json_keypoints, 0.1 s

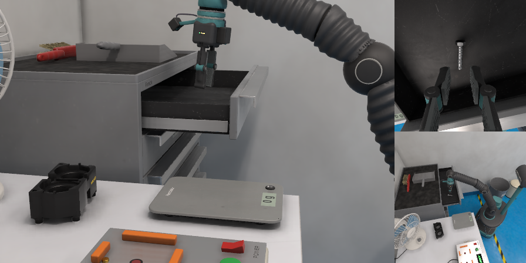R 341 -469 179, 6 -7 -100, -88 -48 -2, 27. Camera 954 411 327, -54 -80 -24, -83 56 1
{"arm": {"points": [333.1, -460.0, 298.7, 361.0, -457.7, 179.7, 320.1, -480.2, 178.9]}}

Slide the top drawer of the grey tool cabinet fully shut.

{"arm": {"points": [298.2, -432.6, 326.9, 333.0, -437.3, 209.8, 294.0, -462.9, 208.6]}}
